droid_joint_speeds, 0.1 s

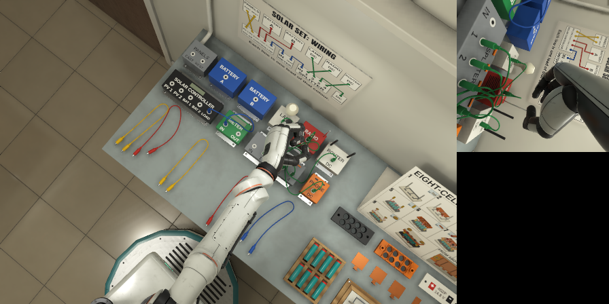R joints -10 18 112 11 -23 -76, 797 84 156, 78 -48 -40, 50 86 -5, 9, tips 24 44 154, 25 89 156, 9 61 104, -14 57 93, -31 56 83. Torso joints 431. Base. Camera 441 90 1404, 12 11 -99, 72 -70 1

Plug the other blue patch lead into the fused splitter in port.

[0.07, -0.40, 0.13, -0.30, 0.94, -0.40, 0.93, 0.000, 0.000, 0.000, 0.000, 0.000, 0.000, 0.000, 0.000, 0.000, 0.000, 0.000, 0.000, 0.003, -0.006, 0.011, 0.000, 0.000, 0.000, 0.00]
